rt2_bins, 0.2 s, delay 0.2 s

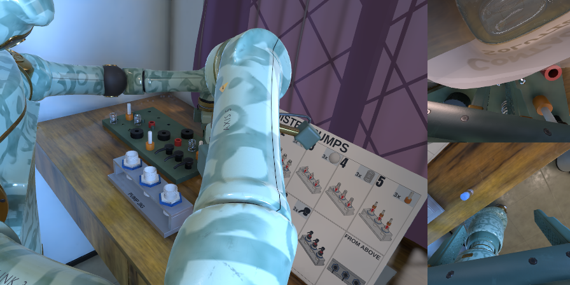R 441 -233 283, 0 0 -100, 0 -100 0, 110. L 629 379 33, 0 0 -100, -24 -97 0, 24. Base. Camera 275 -570 614, 32 80 -50, 94 -33 8

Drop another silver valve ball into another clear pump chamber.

0 128 128 128 128 128 128 0 128 128 128 128 128 128 255 128 128 128
